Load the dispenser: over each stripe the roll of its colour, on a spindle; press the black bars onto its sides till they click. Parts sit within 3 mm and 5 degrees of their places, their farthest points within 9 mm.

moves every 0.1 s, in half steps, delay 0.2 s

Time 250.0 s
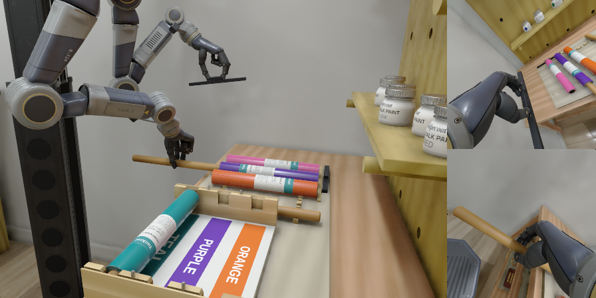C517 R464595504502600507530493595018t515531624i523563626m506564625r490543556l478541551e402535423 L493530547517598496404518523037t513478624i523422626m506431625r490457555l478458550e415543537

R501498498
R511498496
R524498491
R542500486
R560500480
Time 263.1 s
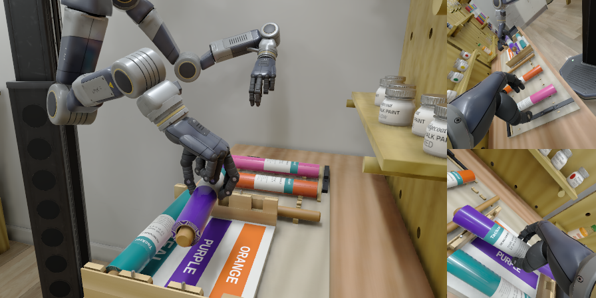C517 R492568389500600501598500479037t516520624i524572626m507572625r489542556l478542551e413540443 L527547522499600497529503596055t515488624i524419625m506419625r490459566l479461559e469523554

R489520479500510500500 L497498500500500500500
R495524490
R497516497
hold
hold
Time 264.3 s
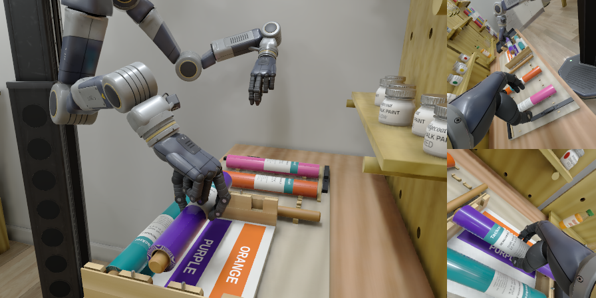C517 R490575384500600499595500470037t516520624i524572626m507572625r489542556l478542551e411539444 L527547522499600497529504596055t515488624i524419625m506419625r490459566l479461559e469523554

R499534502
R499532502
R497524500
R498516499
R497508497
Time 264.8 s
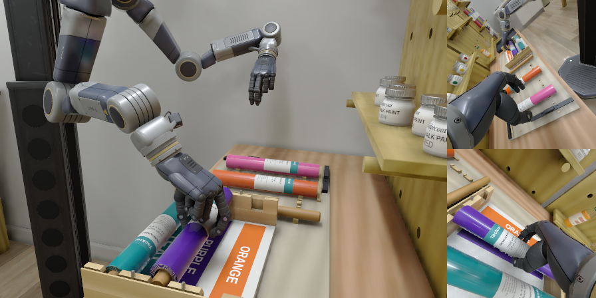C517 R490584385500600499595500470037t516520624i524572626m507572625r489542556l478542551e410539444 L527547522499600497529504596055t515488624i524419625m506419625r490459566l479461559e469523554

R497502495
hold
R498500499499500502500
R497500500
hold
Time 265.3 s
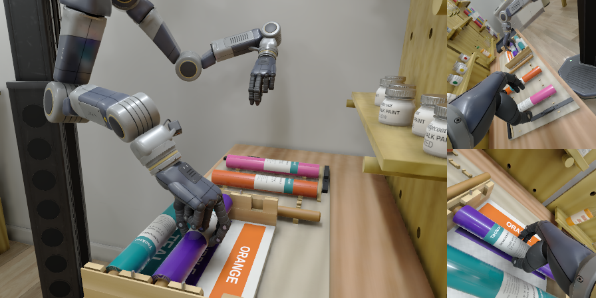C517 R490586384500600499595500470037t516520624i524572626m507572625r489542556l478542551e410539444 L527547522499600497529504596055t515488624i524419625m506419625r490459566l479461559e469523554

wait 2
R499500502t501511498i499494499m499496499
Rt499500500i500499500m500499500
Rt500499500i500502500m500501500
Rt500498500i500503500m500503500
Rt500497500i500504500m500504500
Rt500496500i500506500m500505500r500499502l500500501
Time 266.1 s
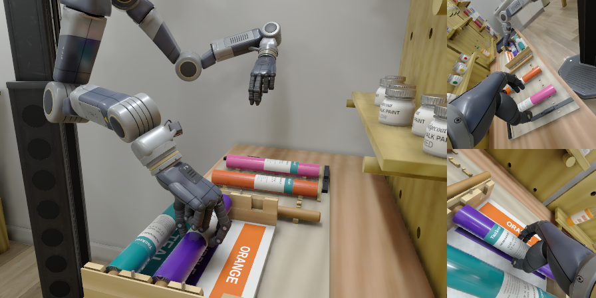C517 R490587384499600499595501470041t516517625i524573626m507573625r489542556l478542551e410539444 L527547522499600497529504596055t515488624i524419625m506419625r490459566l479461559e469523554

Rt500497500i500504500r501497503l501499504
Rt500499500r500498506l500499503
Rr500499504l501498505
Rr500500503l500500503
R498490499r500500502
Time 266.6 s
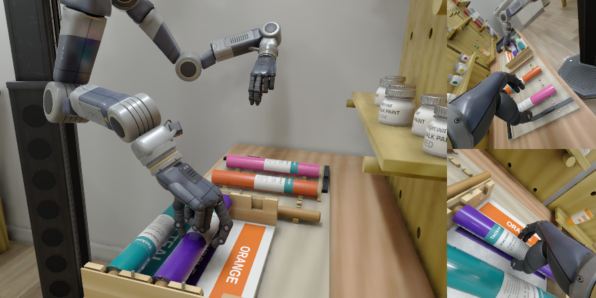C517 R490587384499600499595501470050t515514625i524579626m507579625r490540561l478540555e410539444 L527547522499600497529504596055t515488624i524419625m506419625r490459566l479461559e469523554

R497474500t500501500r500500502l500500502
R499458502500498500500r500500502
R499448502500496500500r500500502
R502448504500490500500r500500502
R503458508500480500500l501500501
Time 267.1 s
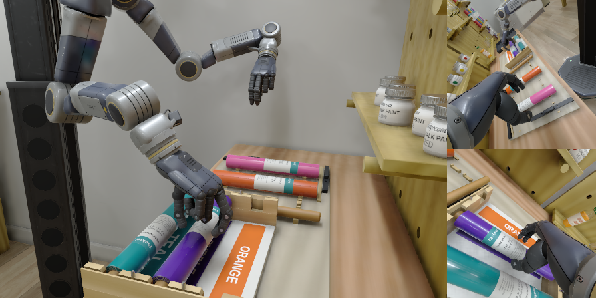C517 R490579384499600499596500471049t515515625i524579626m507579625r490540564l478540559e411539444 L527547522499600497529504596055t515488624i524419625m506419625r490459566l479461559e469523554

R507466514500472500500
R507466514499468502500l501499501
R505470512500470503500
R502478510502480501500
R500488506500488500500
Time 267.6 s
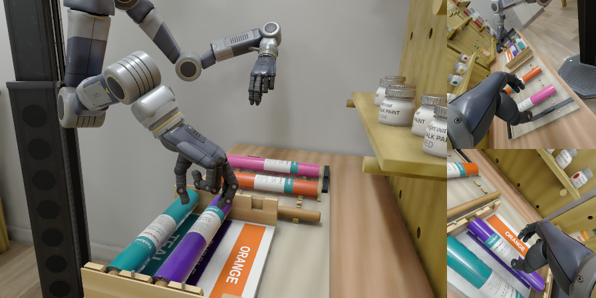C517 R492569387499600498600501493049t515515625i524579626m507579625r490540566l479539560e418541442 L527547522499600497529504596055t515488624i524419625m506419625r490459566l479461559e469523554

hold
hold
hold
R502500507500496500500t500504500i499495500m500496500
R508502515500488500500t500511500i499489500m500489500
R516506527502478501500t500506499i499497499m500498499l500500499
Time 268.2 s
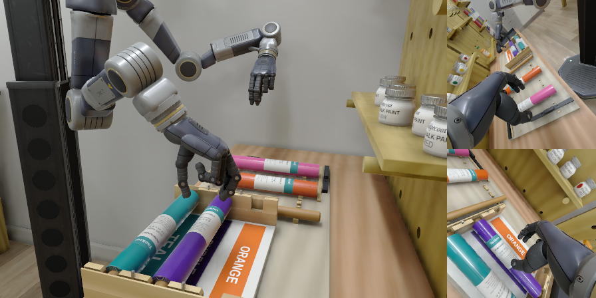C517 R492567388499600498600502501049t515515625i524579626m507579625r490540566l479539560e422542441 L527547522499600497529504596055t515488624i524419625m506419625r490459566l479461559e469523554

R520508538500470503500t500502500i500497500m500498500
R521510543499466502500t499503500i500496500m500496500
R523510544499464502500i500496500m500496501
R524508545499464502500t500504500i500497500m500496500l500500501
R523510544500464500500t501507498i500496499m499497499r500501499l500501500
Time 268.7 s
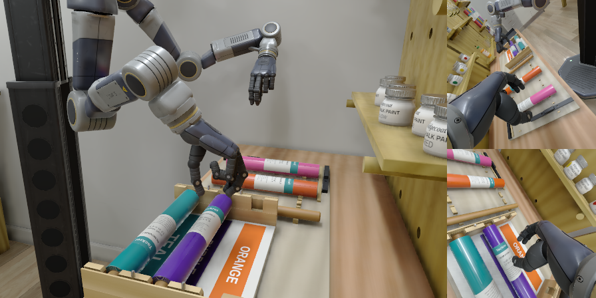C517 R497570397498600497596503527032t515523625i523570626m507570625r490540566l479539559e425542440 L527547522499600497529504596055t515488624i524419625m506419625r490459566l479461559e469523554

R523510544502464501500t500501500i501500500m500499500r500501500l500500501
R523510544500464503500i501500500
R523510544499464502500r500500501
R523508544500466500500
R524508545500466500500i499500500
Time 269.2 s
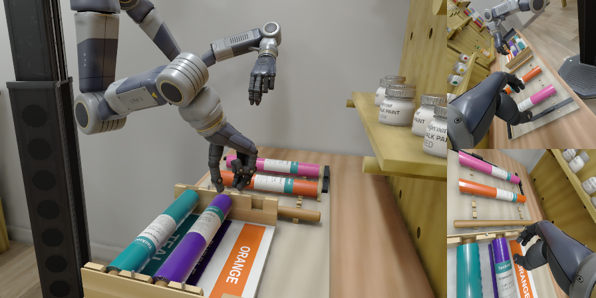C517 R504572408497600496583505556026t515527624i524567625m507568625r490541566l479539560e430543439 L527547522499600497529504596055t515488624i524419625m506419625r490459566l479461559e469523554

R523510544500464503500
R524510542500464503500l500500499
R524508542500464500500
R523508544500464500500
R523510544499466502500
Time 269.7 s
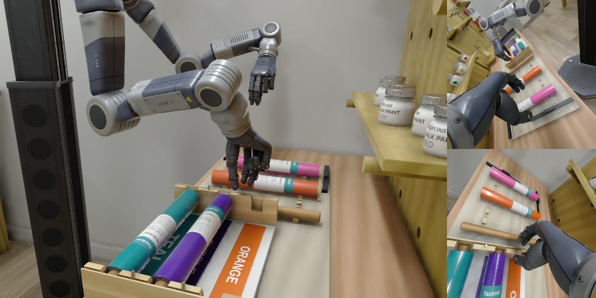C517 R512576421497600494556506583027t515526625i523568625m507568625r490540566l478539560e440543438 L527547522499600497529504596055t515488624i524419625m506419625r490459566l479461559e469523554

R518516537499470502500
R513524527500476500500
R508530518500486500500
R502530507
R499518502
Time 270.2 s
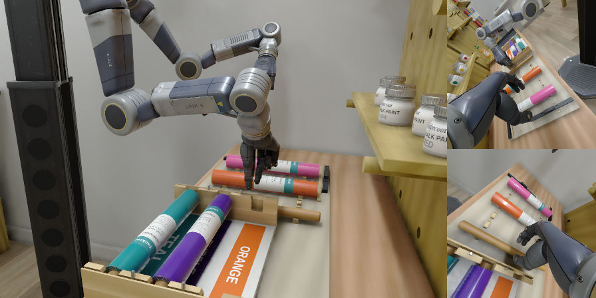C517 R517580431498600493532508595027t515526625i523568625m507568625r490540566l478539559e446542438 L527547522499600497529504596055t515488624i524419625m506419625r490459566l479461559e469523554

hold
hold
hold
hold
R498514499501498498500
R498528499503498500500
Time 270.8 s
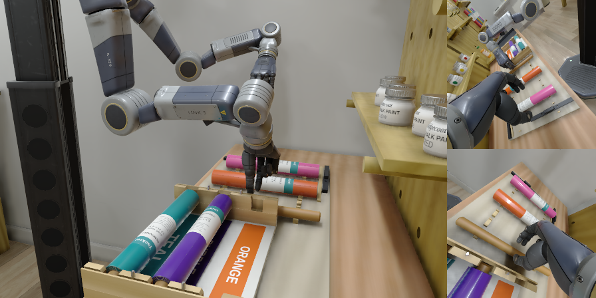C517 R518584432498600493530508595027t515526625i523568625m507568625r490540566l478539559e446542438 L527547522499600497529504596055t515488624i524419625m506419625r490459566l479461559e469523554

R500536500
R500540500
R497534500
R497524500
hold
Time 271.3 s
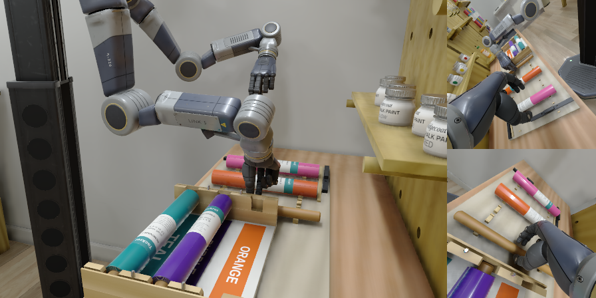C517 R518592431498600494529506595027t515526625i523568625m507568625r490540566l478539559e446542438 L527547522499600497529504596055t515488624i524419625m506419625r490459566l479461559e469523554

R497502500
hold
hold
Rt500505500i500496500m500496500
Rt500506500m500495500
Ri500495500m500495500
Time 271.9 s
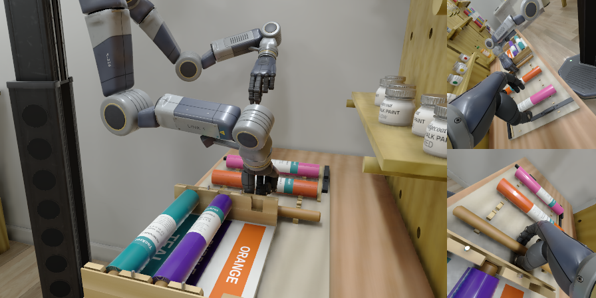C517 R518596431498600494529507595027t515526625i523568625m507568625r490540566l478539559e445542438 L527547522499600497529504596055t515488624i524419625m506419625r490459566l479461559e469523554

Rt500500499i501500500m500495500
Rt500505498i500498499m499498499r500500499
Rt501514496i499495498m499495497r500500497l501501498
Rt502521494i499491498m499493496
Rt502521493i499491497m500491496r500500497l501501497
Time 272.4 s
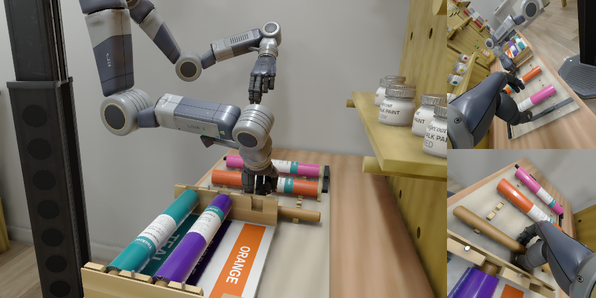C517 R518596431498600494529507595020t515529624i524564625m506564626r490540566l478539559e445542438 L527547522499600497529504596055t515488624i524419625m506419625r490459566l479461559e469523554

R499494502t502519494r500500497
R499480502r500500497l500500498
R497464503r500500497l500500498
R486442509r500500497l500500498
R470430522501500498500
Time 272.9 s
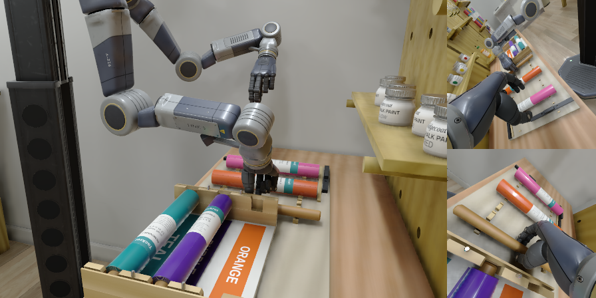C517 R518594431498600494529507595017t515531624i524563625m507564625r490540561l479540556e445542438 L527547522499600497529504596055t515488624i524419625m506419625r490459566l479461559e469523554

R449448543504500498500r500501497l500501498
R429476560
R419492568504500498500
R418496569506500500500r500501499l500501498
R418498569506500500500
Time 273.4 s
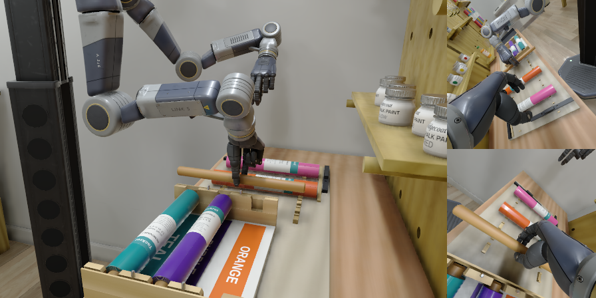C517 R505581442499600495529505596017t515531624i524563625m507564625r490541557l478541552e426543437 L527547522499600497529504596055t515488624i524419625m506419625r490459566l479461559e469523554

R419500568506500500500
R419500568507500498500r499501499
R418498569e418462460
R418498569504500498500
R418498566505500497500
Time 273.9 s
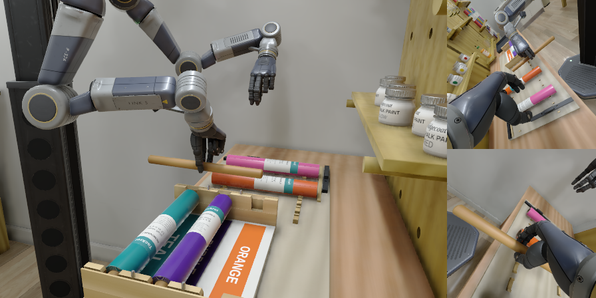C517 R483581462500600500529499596017t515531624i524563625m507564625r490542556l478542551e400535427 L527547522499600497529504596055t515488624i524419625m506419625r490459566l479461559e469523554

R418498566507500498500
R419500568506500500500
R425510564504500498500
R434524557504500498500
R457542540
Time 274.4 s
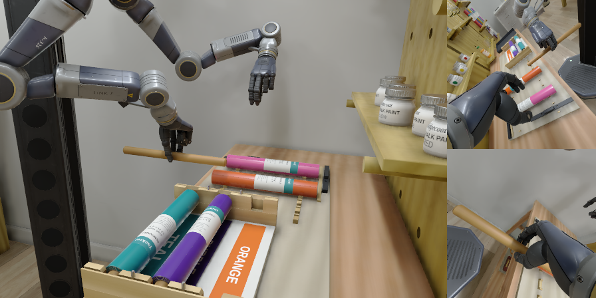C517 R463581480502600504529495595017t515531624i524563625m507564625r490543556l478542551e387525421 L527547522499600497529504596055t515488624i524419625m506419625r490459566l479461559e469523554

R479556521503500500500
R493552508
R501538498
R503520497
hold
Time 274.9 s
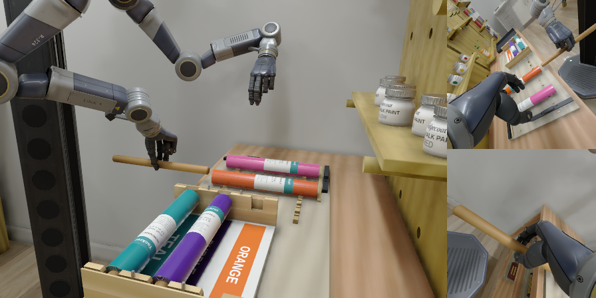C517 R453592489502600507530493595017t515531624i524563625m507563625r490543556l478542551e385523419 L527547522499600497529504596055t515488624i524419625m506419625r490459566l479461559e469523554

hold
hold
hold
R504498498
R510500495
R514500493
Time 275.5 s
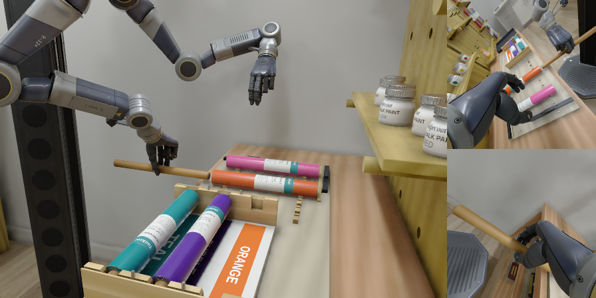C517 R453595489502600507530493595017t515531624i524563625m507563625r490543556l478542551e386524419 L527547522499600497529504596055t515488624i524419625m506419625r490459566l479461559e469523554

R517500493498500499500
R517498493
R512498495
R507498498
hold
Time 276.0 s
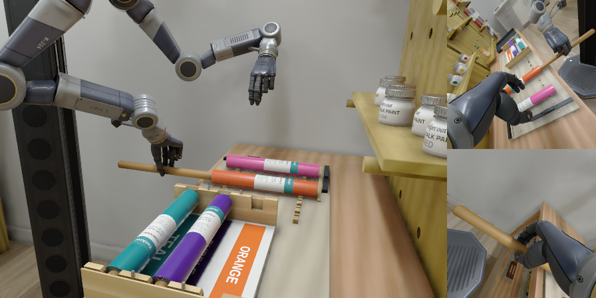C517 R457595487503600506529493595017t515531624i524563625m507563625r490543556l478542551e388525419 L527547522499600497529504596055t515488624i524419625m506419625r490459566l479461559e469523554

hold
hold
R508500497
R524500491
R544500486
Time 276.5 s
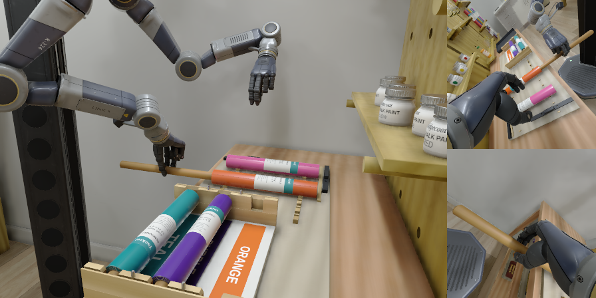C517 R459595487503600506530493595017t515531624i524563625m507563625r490543556l478542551e390526419 L527547522499600497529504596055t515488624i524419625m506419625r490459566l479461559e469523554

R560500480
R571500477
R574500477
R571498477
R565498477
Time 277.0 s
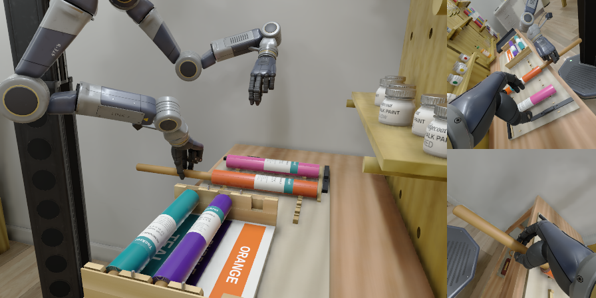C517 R474596482503600506529493595017t515531624i524563625m507563625r490543556l478542551e398532422 L527547522499600497529504596055t515488624i524419625m506419625r490459566l479461559e469523554

R549498484
R529498491501502498500
R512500495
hold
R498498499
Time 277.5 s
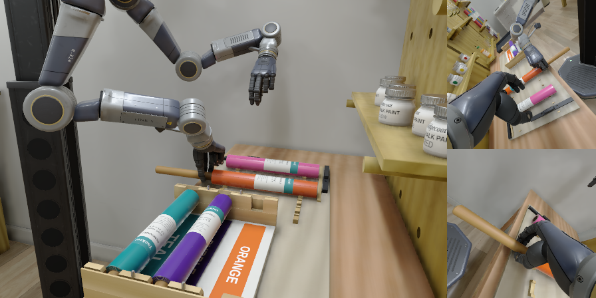C517 R488596478503600507530492595017t515531624i524563625m507563625r490543556l478542551e409538428 L527547522499600497529504596055t515488624i524419625m506419625r490459566l479461559e469523554

hold
Rt502514496i499493499m499493498
Rt501505499i500498499m500498499
Rt500499500i500501500m500501500
Rt500498500i500502500m500502500
Rt500497500i500503500m500503500
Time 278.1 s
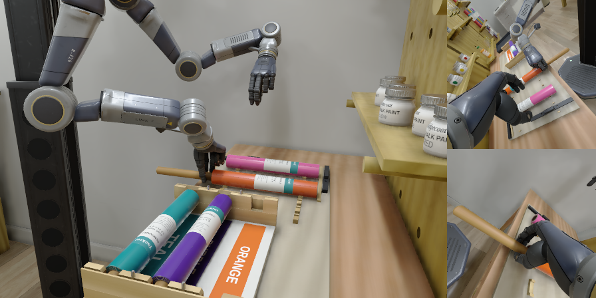C517 R488595478503600507530492595019t515530624i524564625m507564625r490543556l478542551e409538428 L527547522499600497529504596055t515488624i524419625m506419625r490459566l479461559e469523554

Rt500496500i500504500m500504500
Rt500488500i500512500m500511500r500500503l500498504
Rt500488500i500511500m500512500r500499504l500499503
Ri500508500r500498507l501498506
Rr500499504l501499502
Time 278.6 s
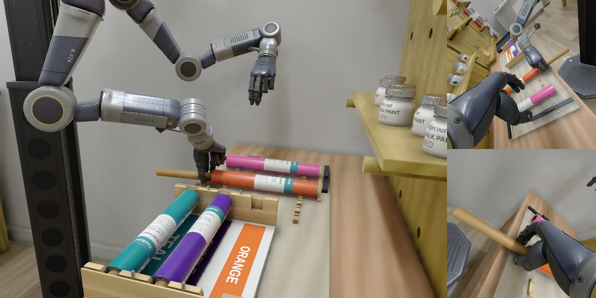C517 R488595478503600507530492595037t515521624i524573625m507573625r490542558l478541552e409538428 L527547522499600497529504596055t515488624i524419625m506419625r490459566l479461559e469523554

Rr500500504l500500502
Ri500501500r500500502l500500502
R496500502r500500502
R485496505497500500500r500500502
R468490509496498502500l501500502
R443488517497498503500r500499501
